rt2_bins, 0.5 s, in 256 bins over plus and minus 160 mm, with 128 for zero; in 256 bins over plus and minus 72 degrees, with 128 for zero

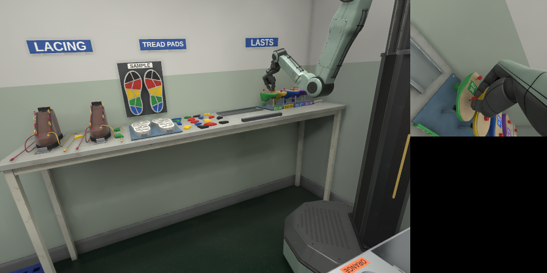R 432 -449 962, -20 -32 -93, 71 -70 9, 0, tips 19 41 148, 22 69 150, 8 53 83, -13 49 74. Base. Camera 292 1085 1111, 38 -87 -31, -92 -38 -7

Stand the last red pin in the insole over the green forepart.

0 129 128 126 128 128 128 255 128 128 128 128 128 128 128 128 128 128 128 128 128 128 128
